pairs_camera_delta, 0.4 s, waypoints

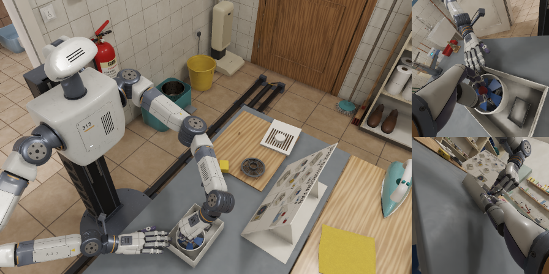R -220 418 1191, 41 57 72, 90 -39 -20, 29, tips 55 104 74, 27 143 97, 4 152 103, -18 145 97, -40 123 85. L -58 356 1148, -1 67 74, 95 -23 22, 18, tips 15 -29 125, 24 -62 125, 7 -64 126, -10 -43 56, -22 -42 51. Base. Camera 1156, 2 -68 -74

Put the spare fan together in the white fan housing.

R: position x=-1 y=+6 z=+6 rotation rx=+0.0 ry=-1.5 rz=+1.8 grip=-15 thumb thumb_x=+1 thumb_y=+0 thumb_z=+0 index index_x=-2 index_y=-2 index_z=+2 middle middle_x=+0 middle_y=-7 middle_z=+8 ring ring_x=+4 ring_y=-2 ring_z=+2 little little_x=-1 little_y=+1 little_z=-1 | L: position x=+2 y=+2 z=+1 rotation rx=+0.3 ry=-20.5 rz=-22.1 grip=+14 thumb thumb_x=+0 thumb_y=+7 thumb_z=-1 index index_x=+0 index_y=-8 index_z=+0 middle middle_x=+0 middle_y=-6 middle_z=-1 ring ring_x=+0 ring_y=+2 ring_z=+6 little little_x=+1 little_y=+2 little_z=+4
